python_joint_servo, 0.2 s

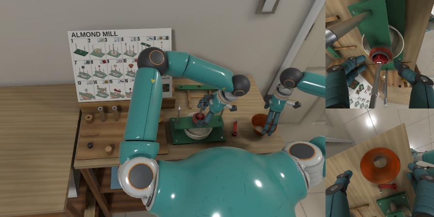R joints 98 103 -63 132 104 -85 -105, 383 -308 87, 0 1 -100, -94 34 0, 126, tips 0 -73 146, 12 71 146, -12 71 146. L joints 146 26 -94 102 -73 94 -95, 402 -23 118, 22 37 -90, -95 30 -10, 63, tips 0 41 145, 12 -39 147, -12 -39 146. Torso joints 368. Base. Camera -191 207 890, 63 -8 -77, -9 -100 2
right.servo_j([1.713, 1.791, -1.095, 2.304, 1.809, -1.476, -1.837])
right.gripper.move(0.126)
right.move_thumb(0.000, -0.073, 0.146)
right.move_index(0.012, 0.071, 0.146)
right.move_middle(-0.012, 0.071, 0.146)
left.servo_j([2.542, 0.454, -1.646, 1.789, -1.281, 1.634, -1.663])
left.gripper.move(0.063)
left.move_thumb(0.000, 0.041, 0.145)
left.move_index(0.012, -0.039, 0.147)
left.move_middle(-0.012, -0.039, 0.146)
torso.move(0.368)
base.move(0.000, 0.000, 0.000)

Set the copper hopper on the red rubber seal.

right.servo_j([1.682, 1.781, -1.109, 2.319, 1.771, -1.443, -1.821])
right.move_thumb(0.000, -0.072, 0.146)
left.servo_j([2.573, 0.485, -1.609, 1.791, -1.243, 1.665, -1.671])
left.gripper.move(0.064)
left.move_thumb(0.000, 0.041, 0.146)
left.move_index(0.012, -0.040, 0.147)
left.move_middle(-0.012, -0.040, 0.146)
